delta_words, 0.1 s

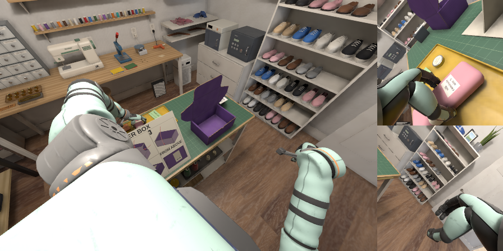R 423 486 232, 15 98 14, 72 -20 66, 30, tips 12 18 104, 18 60 105, 3 60 105. L -317 684 535, -2 100 -4, -84 -4 -54, 50, tips 13 -9 105, 18 -71 105, 4 -72 105. Base. Head 41 52. Camera 713, 0 79 62, 100 0 0

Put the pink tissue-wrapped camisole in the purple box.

R right 0 open 1t500500500i500501501m500500500 L right 2 up 33 away 2 ccw 1 close 15t501484498i500511499m500507499 B500500500
